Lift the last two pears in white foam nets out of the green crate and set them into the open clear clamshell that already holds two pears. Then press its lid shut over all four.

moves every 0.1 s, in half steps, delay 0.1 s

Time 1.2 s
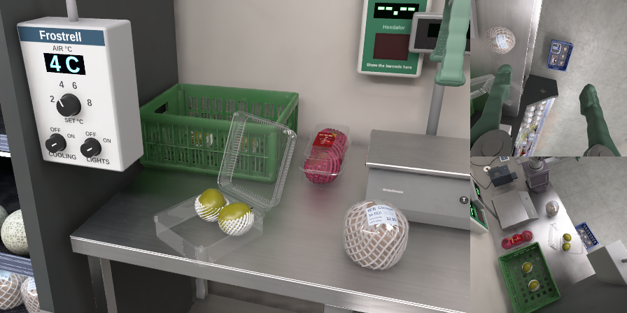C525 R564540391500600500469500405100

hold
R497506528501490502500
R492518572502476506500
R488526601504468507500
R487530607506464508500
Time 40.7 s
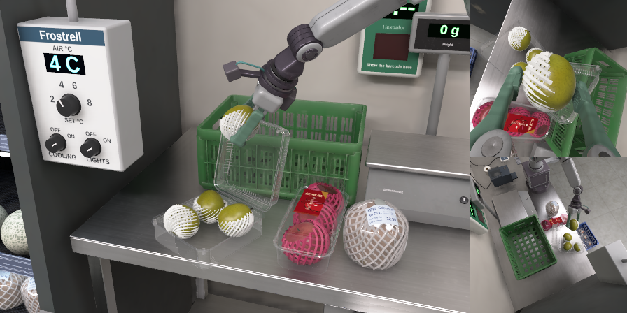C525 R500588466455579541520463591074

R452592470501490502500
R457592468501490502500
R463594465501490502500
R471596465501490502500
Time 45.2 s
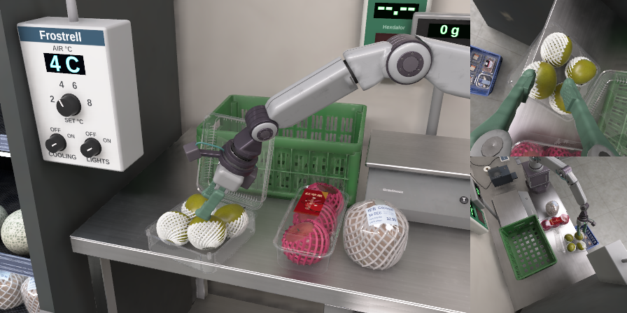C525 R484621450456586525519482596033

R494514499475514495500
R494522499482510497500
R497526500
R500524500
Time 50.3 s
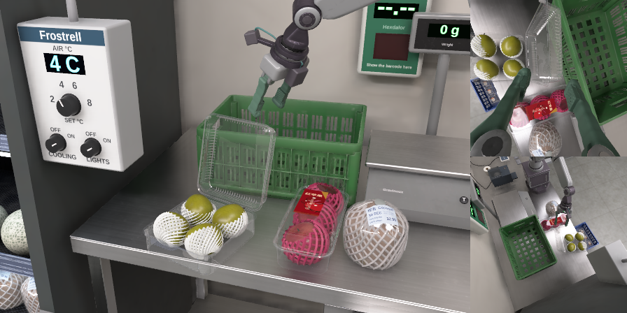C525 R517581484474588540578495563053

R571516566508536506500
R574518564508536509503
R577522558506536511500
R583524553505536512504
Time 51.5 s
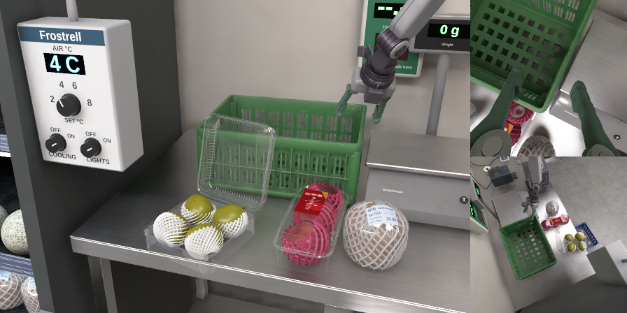C525 R571597510491585552598516491070

hold
hold
hold
hold
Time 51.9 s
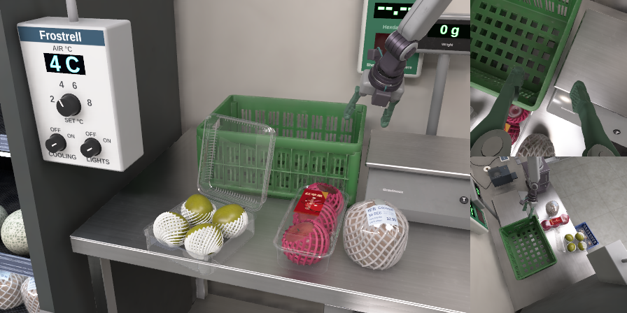C525 R574598509492585551598517487070

R497528513500500500485
R496554524500500500470
R496566527
R495560525
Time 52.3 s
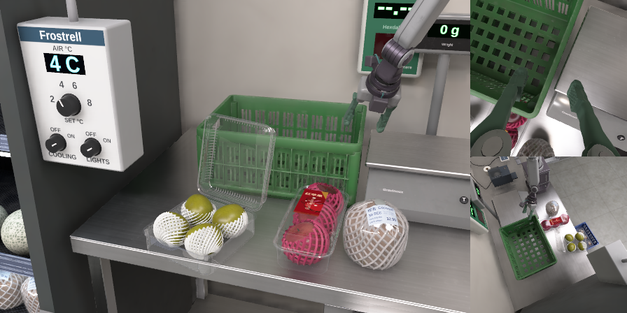C525 R574604512492585551598517487053

R497538515
hold
R500500500
R500498500500500500470
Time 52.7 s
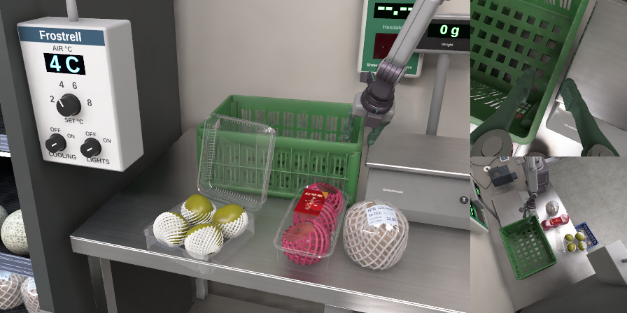C525 R573613515492585551598517487040

hold
hold
hold
R497498503
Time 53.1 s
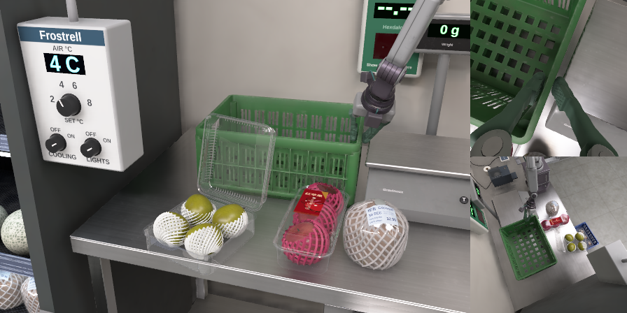C525 R573613515492586551598517487011

R483498511
R470498523
R453498534
R442498543
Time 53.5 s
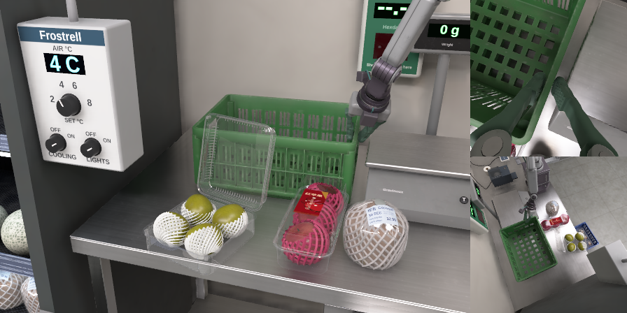C525 R570612517492586551598517486012

R433498551
R431498555501496502500
R431498552
R431496552
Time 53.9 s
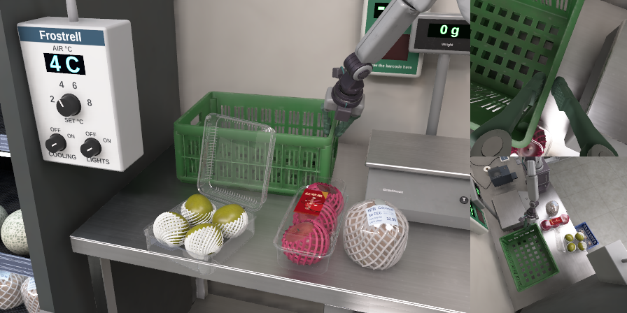C525 R557613527492586551598517487011

R430496553
R431498552
R438498547
R445498543503496500500
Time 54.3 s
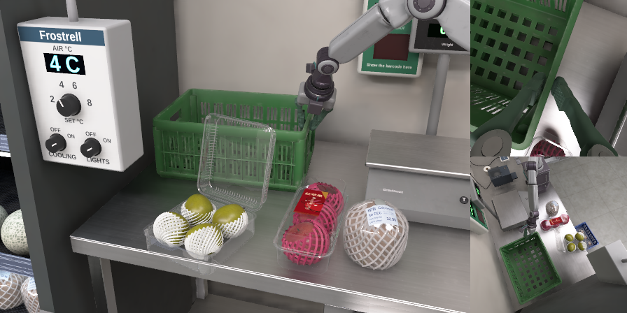C525 R543613538492586551598517487011

R450498539
R456498534
R466498525
R480498514
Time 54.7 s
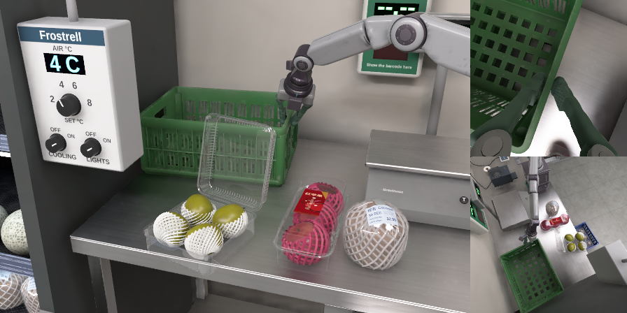C525 R532613545492586551598516489011

hold
hold
hold
R500496503501500502529
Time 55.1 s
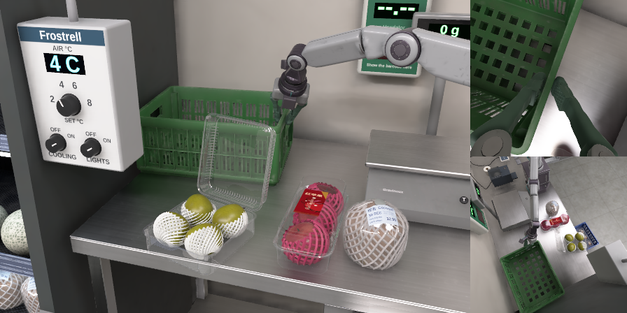C525 R530613547491585551598517489011

R502490499500500500540
R504462486500500500540
R503434469498500501540
R495426450497500503532
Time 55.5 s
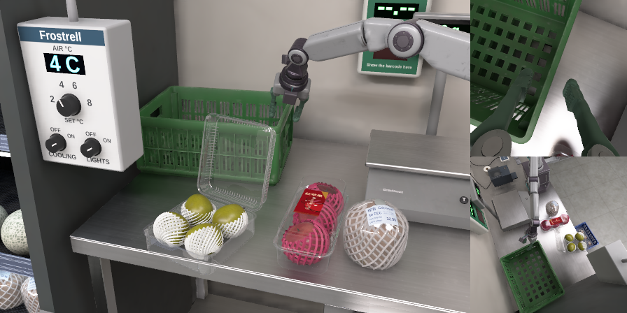C525 R530607545490585551598517489058

R485436432494500502510
R476450415491502502500
R472462404487502503497
R474470397487502503500
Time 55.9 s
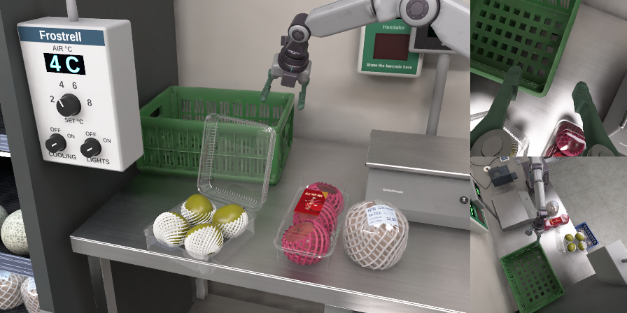C525 R527594529489587547597519488076

R478470396487502503500
R484470393486502502500
R488470392486500502497
R495472394487500500500
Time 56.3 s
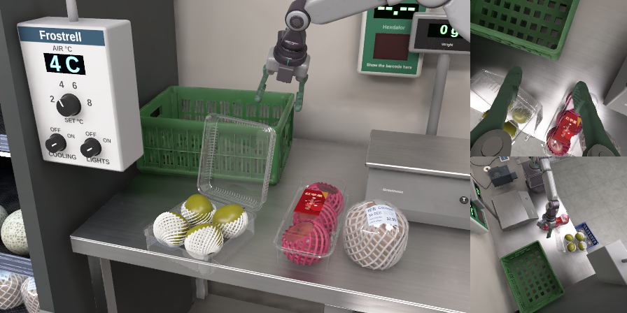C525 R523587506488591539597519485074

R500474393486502499500
R503484391486502499500
R503498391486502499497
R497516393485502497500
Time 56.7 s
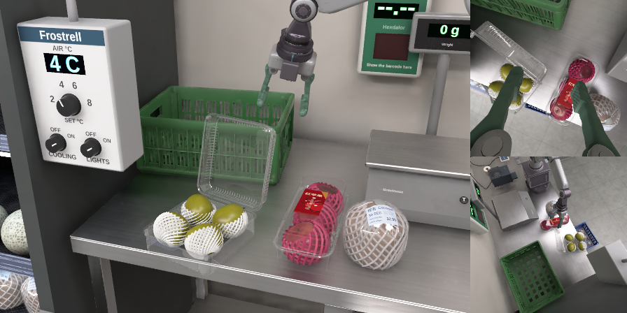C525 R523583483488595530597518482071

R492534397486502496500
R490554404486502496500
R488566411489504496497
R489570415489504496500
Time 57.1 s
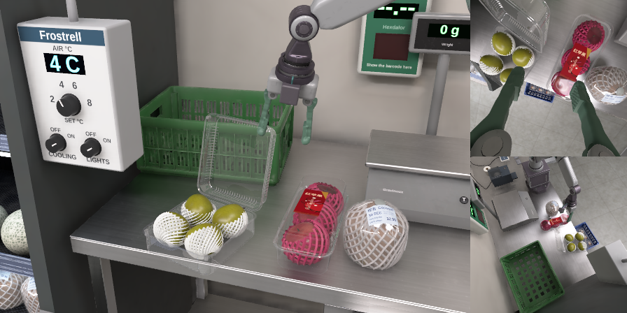C525 R522591461491597521597513479068

R493572417491504495500
R501572416491504495500
R505572415491504495496
R511570416492504494500
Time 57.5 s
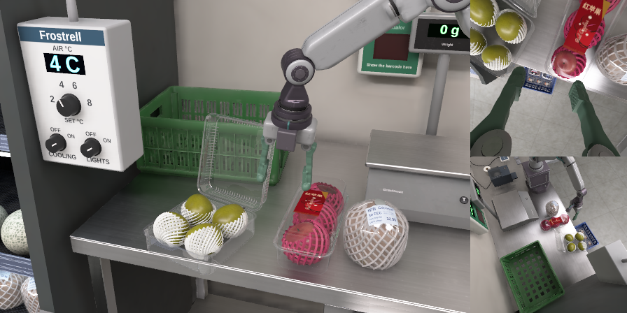C525 R522607443496599515597508475064

R515570418494506492500
R519574427494506492500
R520580439495504494500
R515586464
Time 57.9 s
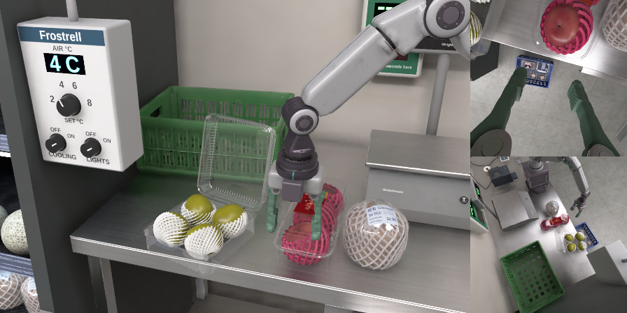C525 R526623426502599511596501471063

R509586492
R508570516
R510550531
R515526543
